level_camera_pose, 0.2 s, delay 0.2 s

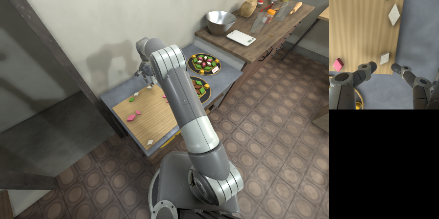R -113 706 686, -1 100 1, -69 -1 72, 33, tips 0 -29 176, 30 125 157, 0 27 178, -30 125 157. Camera 783, 0 84 54, 100 0 0
R472677421499600501431499572033t500500500i500500500m500500500r500500500

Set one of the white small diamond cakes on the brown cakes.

R471677421498600501431498572033
